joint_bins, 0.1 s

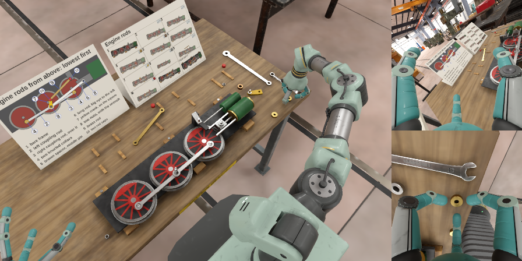R joints 91 76 -121 54 -93 78 -28, 377 -703 17, 0 0 -100, -94 34 0, 40, tips 0 -28 133, 25 14 132, -24 14 133. L joints 19 32 35 123 -115 99 -145, 459 305 316, 68 -73 -7, -74 -68 -2, 142, tips 0 82 147, 71 -41 147, -71 -41 147. Torso joints 368. Base. Camera 38 170 1071, 39 -37 -84, -69 -73 0

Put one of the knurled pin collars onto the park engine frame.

127 128 128 129 128 126 129 71 128 128 128 128 128 128 128 128 128 128 128 128 128 128 128 128 255 128 128 128 128 128 128 128 128 128 128 128 128 128
